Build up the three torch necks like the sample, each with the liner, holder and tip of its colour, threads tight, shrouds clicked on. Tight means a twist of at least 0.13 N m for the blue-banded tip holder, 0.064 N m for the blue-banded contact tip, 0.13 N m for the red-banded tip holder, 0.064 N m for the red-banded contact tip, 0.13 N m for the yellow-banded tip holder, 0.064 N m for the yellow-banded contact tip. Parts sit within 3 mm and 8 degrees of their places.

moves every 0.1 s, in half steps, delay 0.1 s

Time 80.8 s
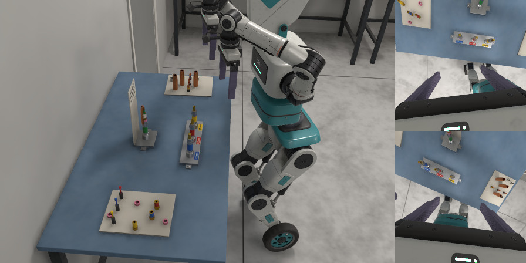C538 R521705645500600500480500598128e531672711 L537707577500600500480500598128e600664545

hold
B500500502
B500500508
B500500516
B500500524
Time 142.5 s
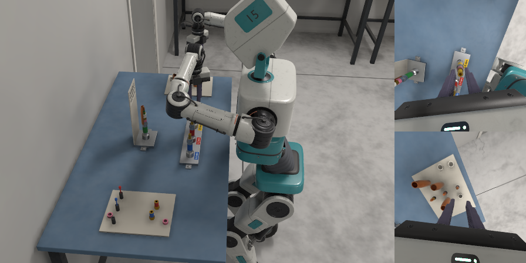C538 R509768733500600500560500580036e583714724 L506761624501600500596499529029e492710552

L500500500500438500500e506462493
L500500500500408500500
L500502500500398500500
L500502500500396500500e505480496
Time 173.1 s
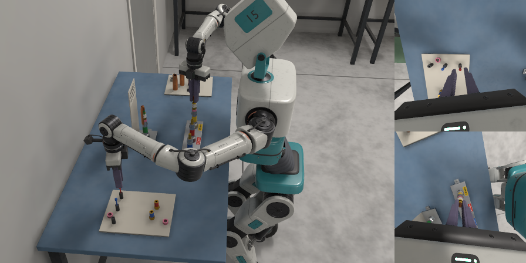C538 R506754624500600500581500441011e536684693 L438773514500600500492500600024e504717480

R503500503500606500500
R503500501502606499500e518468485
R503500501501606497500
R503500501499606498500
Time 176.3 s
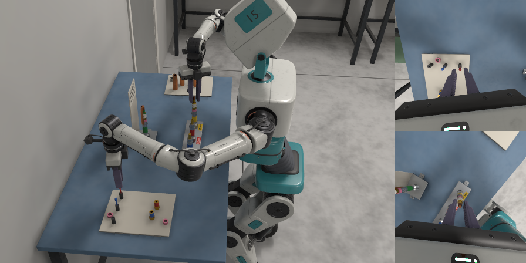C538 R506754624500600500590500544022e533690694 L438774514500600500492500600024e504717480

R500502500500398500500e489522500
R500502500500398500500
R500500500500398500500
R500500500502398499500e488518499
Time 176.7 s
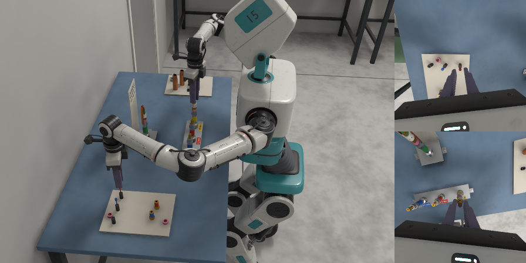C538 R506755624500600500532501595022e531696695 L438773514500600500492500600024e504717480

R500500500502396499500
R500500500500396500500
R500500500500400500478e493518499
R500500500500410500500
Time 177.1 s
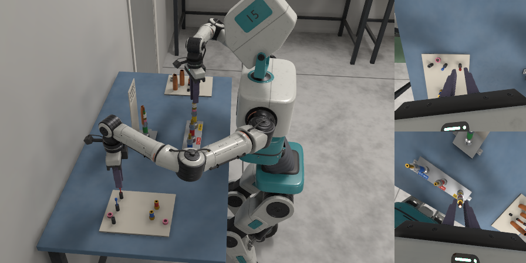C538 R506755624500600500455500589022e528701695 L438773514500600500492500600024e504717480

R500500500500426500500
R500502500500458500500
R500500500
hold
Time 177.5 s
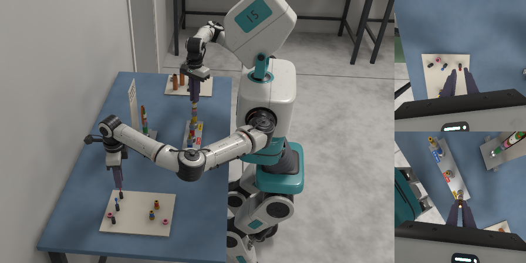C538 R506755624500600500421500561011e527704695 L438773514500600500492500600024e504717480

hold
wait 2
R500500500500530500500
R500500500500564500500
R500500500500584500500e509478500
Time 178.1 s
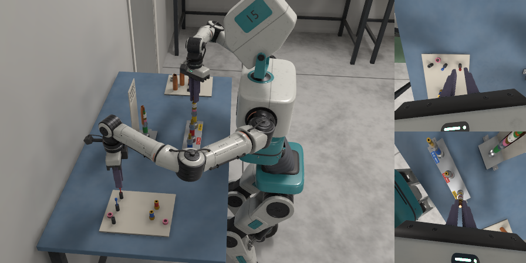C538 R506755624500600500427500568011e527704695 L438773514500600500492500600024e504717480

R500500500500594500500
R500500500500600500500
R500500500500600500500e508478499
R500500500500600500500
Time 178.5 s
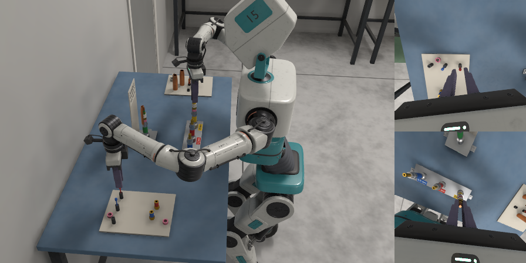C538 R506755624500600500488500599011e529700695 L438773514500600500492500600024e504717480

R501500502500600500500
R501500502500600500500e512474497
R501500502502602499500
R501500502500602500500
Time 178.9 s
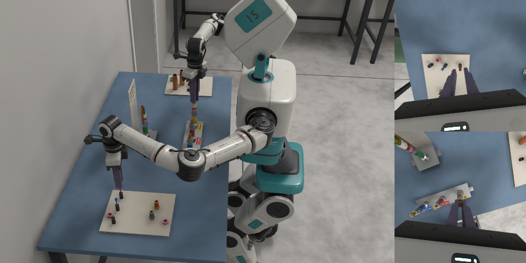C538 R506755624500600500561500580011e531694695 L438773514500600500492500600024e504717480

R501500502500600500500e512474497
R501500502500600500500
R501500502500600500500
R502500504500600500500e513476494
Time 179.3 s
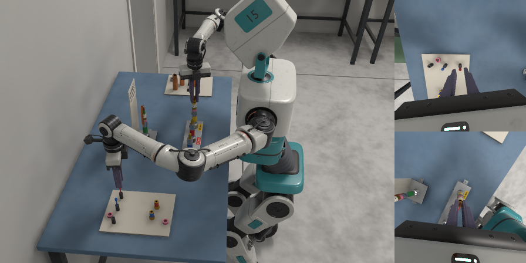C538 R506755624500600500599500514011e534689694 L438773514500600500492500600024e504717480

R502500504500600500500
R502500504500600500500e516472493
R503500503500600500500
R503500503500602500500
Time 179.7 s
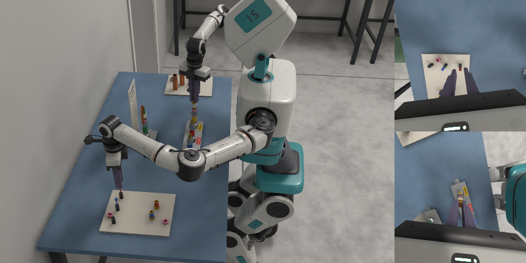C538 R506755624500600500581500441011e536684693 L438774514500600500492500600024e504717480

R503500503501602497500e515470489
R503500503501600497500
R503500501502600499500
R503500501502600499500
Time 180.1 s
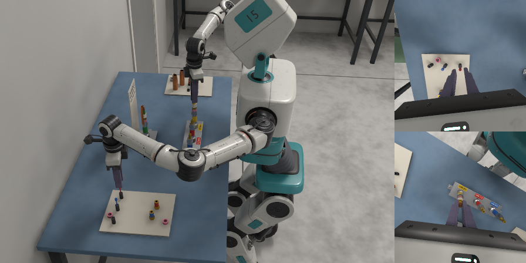C538 R506755624500600500516500401011e540678691 L438773514500600500492500600024e504717480

R503500501500600500500e520468482
R503500501500600500500
R503500501500600500500
R503500501499600498500
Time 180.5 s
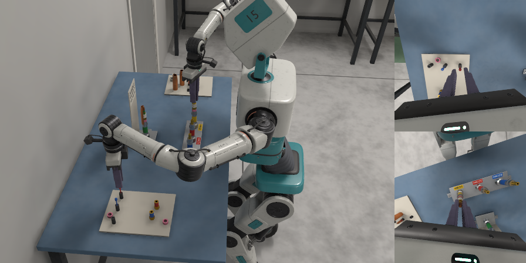C538 R506755624500600500443500418011e544671687 L438774514500600500492500600024e504717480

R503500501499598498514e521466473
R502500499500584500510
R502500499502564499500 L500500500
R502500499500522500500
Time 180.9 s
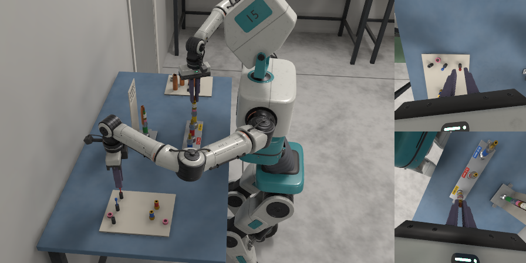C538 R506755624500600500403500476011e548664682 L438773514500600500492500600024e504717480

R502500499500478500500
R502500499500438500500
R502500499500408500500
R500500500500398500500
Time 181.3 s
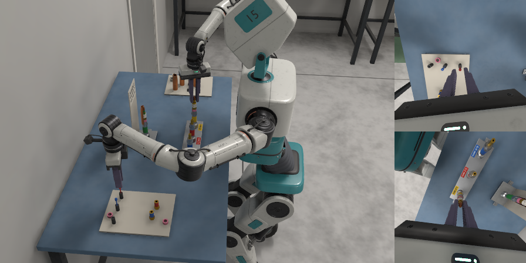C538 R506755624500600500406500467021e548665683 L438773514500600500492500600024e504717480

R498500501500398500500
R500500500500398500500e481530517
R500500500500398500500
R500500500500398500500
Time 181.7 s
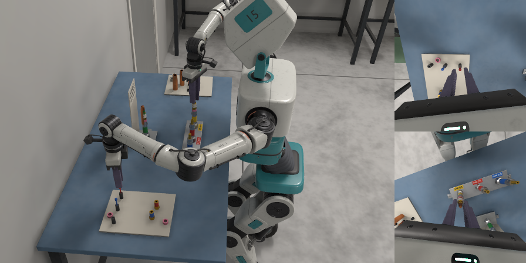C538 R506755624500600500457500410021e543673689 L438773514500600500492500600024e504717480

R500500500500398500500
R500500500500398500500e484524509
R500500500500400500500
R500500500500400500500
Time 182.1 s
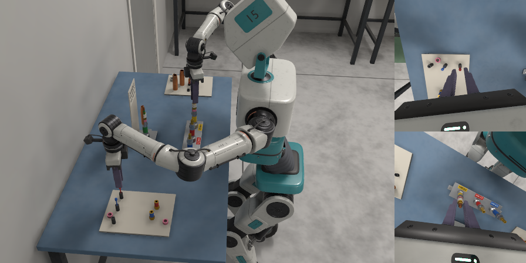C538 R506755624500600500534500406021e539679692 L438773514500600500492500600024e504717480

R500502500500398500500
R500500500500398500500e487524506
R500500500500398500500
R500500500500398500500
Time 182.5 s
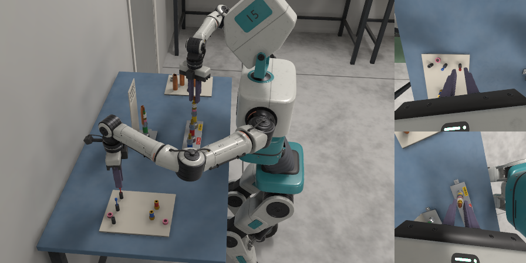C538 R506755624500600500590500457021e536685694 L438773514500600500492500600024e504717480

R500500500500398500500e488522503
R500500500500398500500
R500500500502398499500
R500502500500400500500e489522500
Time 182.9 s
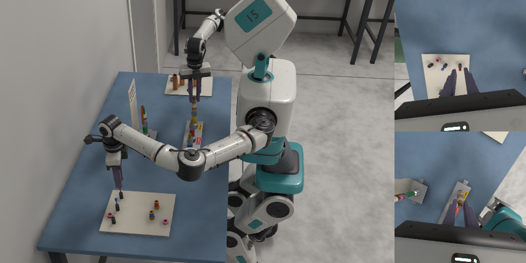C538 R506755624500600500594500533021e533691695 L438773514500600500492500600024e504717480

R500502500500400500500
R502500499500398500500
R500500500500398500500e490518498
R500500500502398499500
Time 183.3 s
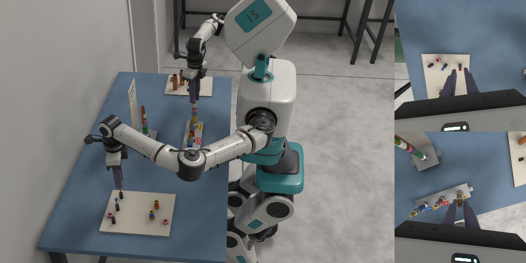C538 R506755624500600500544500590021e530696695 L438773514500600500492500600024e504717480

R500500500500398500500
R500500500500398500500
R500500500500400500479e492516497
R500500500500410500500
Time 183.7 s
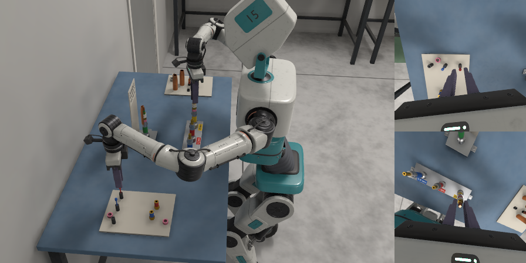C538 R506755624500600500468500595021e528701695 L438773514500600500492500600024e504717480

R500500500500428500500
R500502500500458500500
R500500500501486502500
hold
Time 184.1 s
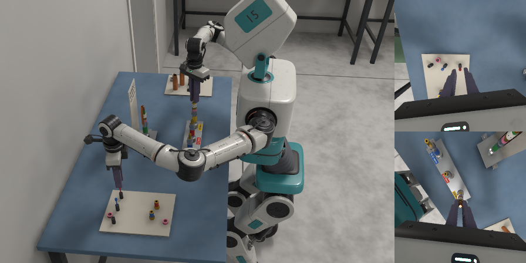C538 R506755624501600500424501565011e527704695 L438773514500600500492500600024e504717480

hold
hold
hold
R500500500500532500500
R500500500500564500500
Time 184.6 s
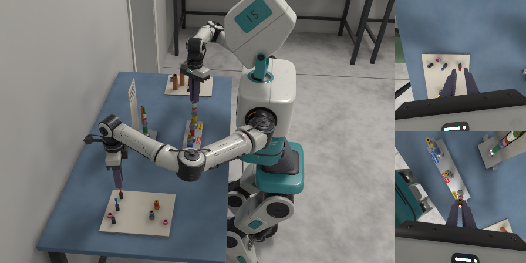C538 R506755624500600500426500567011e527704695 L438773514500600500492500600024e504717480

R500500500500586500500e509476500
R500500500500600500500
R500500500500606500500
R500500500500606500500
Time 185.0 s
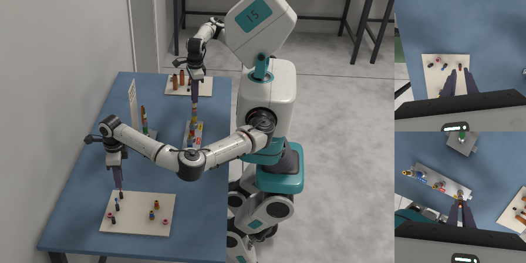C538 R506755624500600500485500599011e528700695 L438773514500600500492500600024e504717480

R500500500500608500500e511474500
R500500500500608500500
R499500503500606500500
R499500503500606500500e513476499
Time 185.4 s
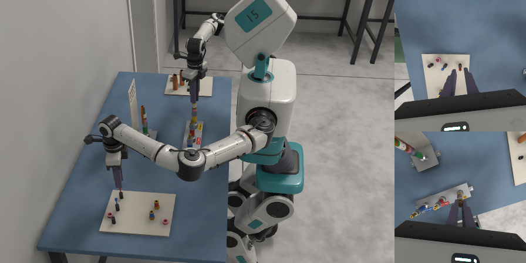C538 R506755624500600500563500578011e530695695 L438773514500600500492500600024e504717480

R501500502500608500500
R501500502500608500500
R502500504500606500500e515472495
R502500504500606500500
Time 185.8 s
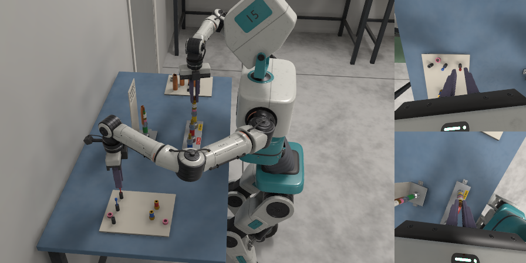C538 R506755624500600500600500507011e533690694 L438773514500600500492500600024e504717480

R502500504500606500500
R502500504502608499500e515470493
R503500503502608499500
R503500503500606500500
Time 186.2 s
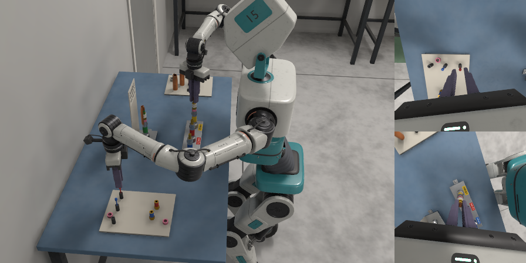C538 R506755624500600500573500432011e536684693 L438773514500600500492500600024e504717480

R503500503500606500500e517470490
R503500501502608499500
R500500500502608499500
R498500501500608500500e519468485
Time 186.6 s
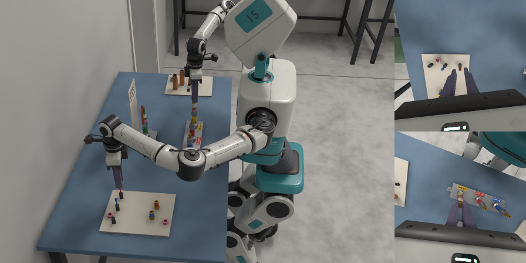C538 R506755624500600500500500400011e540678691 L438773514500600500492500600024e504717480

R499500503500608500500
R501500502500606500500
R501500502500606500500e522464477
R501500502502604499514
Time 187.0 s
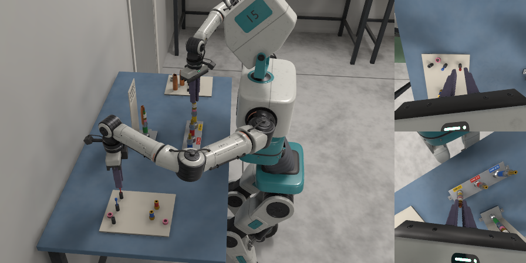C538 R506755624500600499427499432011e544671688 L438773514500600500492500600024e504717480

R501500502502590499512
R501500502500568500500
R503500501500538500500
hold
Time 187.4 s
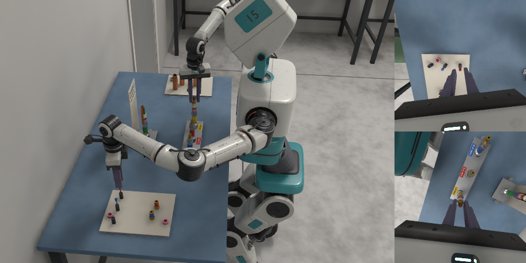C538 R506755625500600500401500485023e548665683 L438773514500600500492500600024e504717480

hold
R497500499500500500500
hold
R500500500
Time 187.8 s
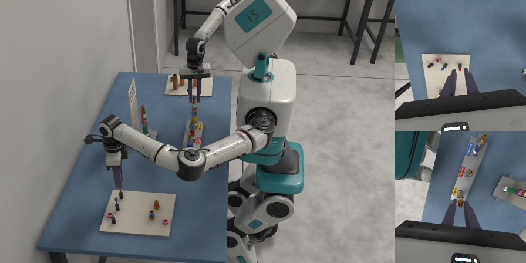C538 R506755624500600500401500488023e548664682 L438773514500600500492500600024e504717480

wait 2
R500476500500484500500
R501454502500466500500
R498450510500454500500
R493458523500448500518
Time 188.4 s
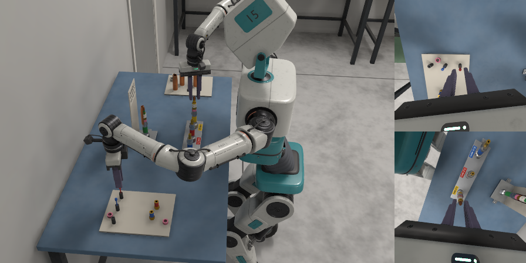C538 R506750624500600500403500475023e549664684 L438773514500600500492500600024e504717480

R484482551500446500500
R477506576500446500500
R472522594502446499500e511546559
R470526599502444499500e514548555
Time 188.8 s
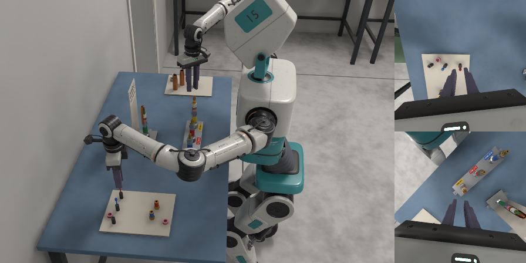C538 R503745635500600499421500439023e550671693 L438773514500600500492500600024e504717480

R470526599500444500500e518550554
R469528602501446502500
R469528602501446502500
R468526600503444501500
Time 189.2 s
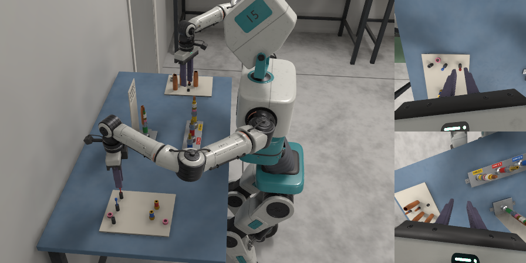C538 R496751657500600499453499412041e554682706 L438773514500600500492500600024e504717480

R468526600503444501500
R468526600503446501500e512530521
R469526602501446502500
R469528602501444502500
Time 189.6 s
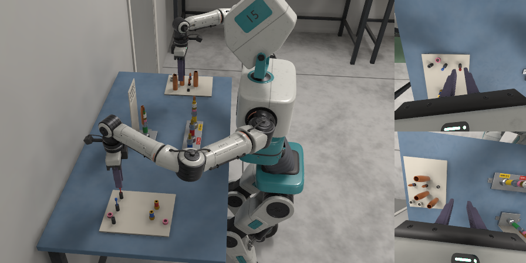C538 R489757680500600499493499400041e557692712 L438773514500600500492500600024e504717480

R470528599503444501500
R471526592503446501500
R476522572501448502500
R483518549501450502500
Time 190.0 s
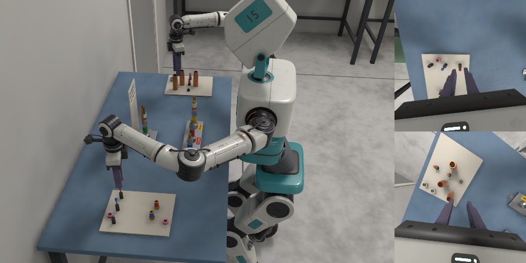C538 R483764702500600499535499406041e557698715 L438773514500600500492500600024e504717480

R489512525503464501500
R494508507503478501500
hold
R500502500500498500500
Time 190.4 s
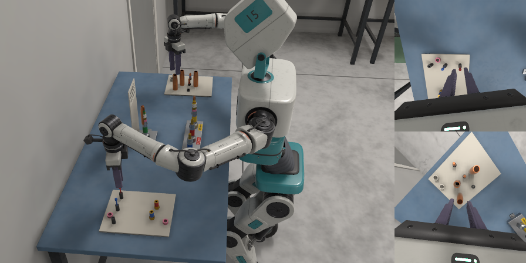C538 R480767709500600500559500420041e555701715 L438773514500600500492500600024e504717480

hold
hold
R497518499e502498499
R497538499
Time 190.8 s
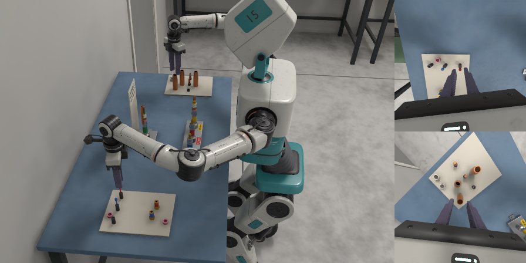C538 R480767709500600500560500420041e555701715 L438773514500600500492500600024e504717480

R497554499
R500564500
R500554500
R500536500
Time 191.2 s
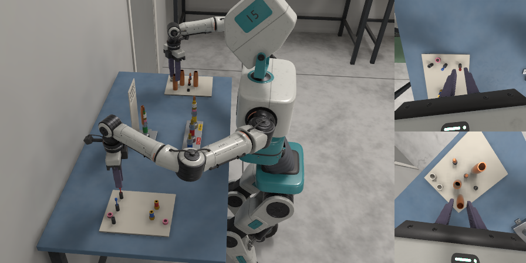C538 R480778709500600500560500420041e554704716 L438773514500600500492500600024e504717480

R500520500
R500510500
R500504500
hold
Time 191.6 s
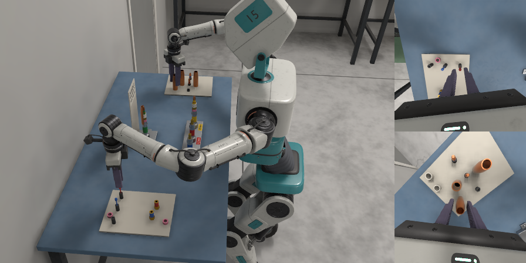C538 R480784708500600500560500420041e554706716 L438773514500600500492500600024e504717480

hold
R500500500500500500460
hold
hold
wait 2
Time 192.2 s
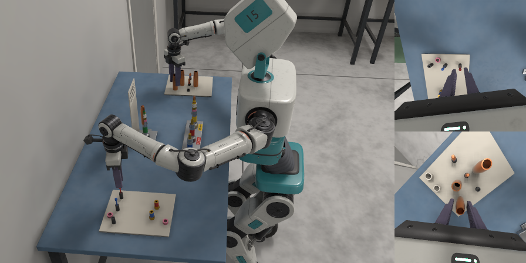C538 R480784708500600500560500420038e554706716 L438773514500600500492500600024e504717480

hold
hold
hold
R502488490500482500500
R506474475500464500500
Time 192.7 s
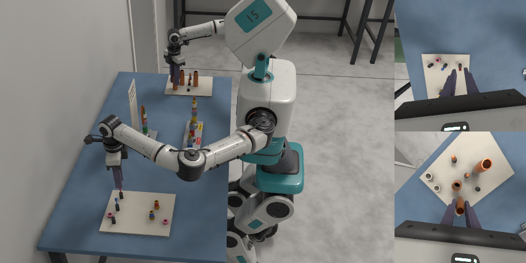C538 R480784708500600500562500421026e554706716 L438773514500600500492500600024e504717480

R515460450500452500500
R523454428500446500500e513476499
R526448416500444500500
R528446411499444498500
